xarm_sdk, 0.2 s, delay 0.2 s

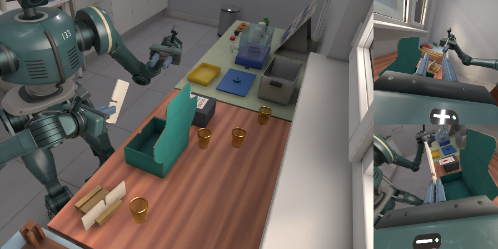R 462 -13 245, -28 91 -32, 96 28 -3, 3. L 392 232 273, 54 -84 10, -84 -53 5, 32. Base. Camera 1046 -348 733, -51 58 -63, 72 69 5
right.set_servo_cartesian([462.3, -12.8, 245.1, -174.5, -71.5, 101.2])
right.set_gripper_position(23)
left.set_servo_cartesian([392.4, 232.0, 272.8, 29.4, -83.6, 93.1])
left.set_gripper_position(246)
base.move(0.0, 0.0, 0.0)

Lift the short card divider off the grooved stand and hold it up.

right.set_servo_cartesian([443.1, 37.5, 294.0, -132.0, -89.0, 60.9])
right.set_gripper_position(1)
left.set_servo_cartesian([401.5, 180.1, 285.6, 4.9, -70.7, 110.0])
base.move(-0.1, -0.2, 0.0)
